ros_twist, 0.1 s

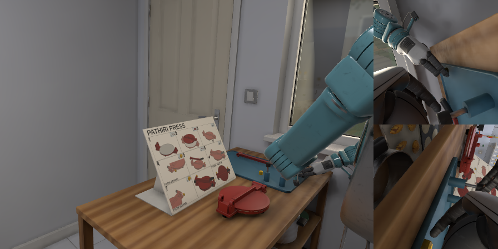R 573 -313 22, 81 6 -58, -8 100 0, 16, tips 15 25 125, 15 68 126, 6 44 74. L 537 -146 88, 84 -4 -54, 5 100 0, 18, tips 15 -24 124, 15 -69 125, 6 -44 74. Base. Camera -171 671 466, 88 -43 -21, -43 -90 4

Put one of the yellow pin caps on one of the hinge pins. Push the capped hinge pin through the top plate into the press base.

right_twist: {linear: {x: -0.002, y: -0.003, z: 0.001}, angular: {x: 0.00, y: 0.00, z: 0.00}}
right_gripper: {position: 0.006}
right_thumb: {thumb_x: 0.000, thumb_y: 0.000, thumb_z: 0.000}
right_index: {index_x: 0.000, index_y: 0.000, index_z: 0.000}
right_middle: {middle_x: 0.000, middle_y: 0.000, middle_z: 0.000}
left_twist: {linear: {x: 0.000, y: 0.000, z: 0.000}, angular: {x: 0.00, y: 0.00, z: 0.00}}
left_gripper: {position: 0.010}
left_thumb: {thumb_x: 0.000, thumb_y: 0.000, thumb_z: 0.000}
left_index: {index_x: 0.000, index_y: 0.000, index_z: 0.000}
left_middle: {middle_x: 0.000, middle_y: 0.000, middle_z: 0.000}
cmd_vel: {linear: {x: 0.000, y: 0.000}, angular: {z: 0.00}}
